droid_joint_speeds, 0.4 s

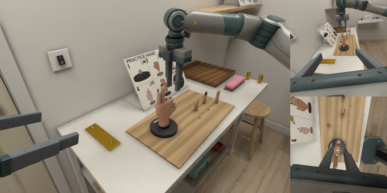R joints 110 41 -95 92 -76 100 148, 630 -270 222, -1 -4 -100, -99 12 0, 38. L joints 54 42 -12 102 -70 85 -29, 609 211 311, 18 -92 -36, -98 -19 0, 128. Torso joints 580. Base. Camera 257 271 555, 61 -61 -51, -72 -70 -3

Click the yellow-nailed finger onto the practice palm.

[0.01, 0.35, -0.14, 0.35, -0.39, 0.15, -0.46, 0.71, 0.00, 0.00, 0.00, 0.00, 0.00, 0.00, 0.00, 0.00, 0.000, 0.000, 0.000, 0.000]
